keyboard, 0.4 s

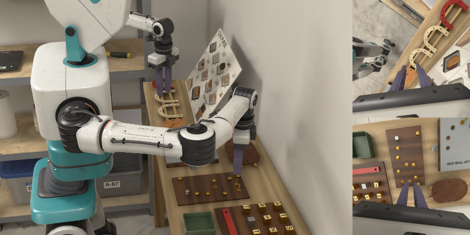R 197 886 1121, -1 100 0, 11 0 99, 17. L -45 830 1534, 0 100 0, 63 0 78, 34. Base. Camera 957, 0 53 85, 100 0 0

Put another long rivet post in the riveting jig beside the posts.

R> d8 f15 s7
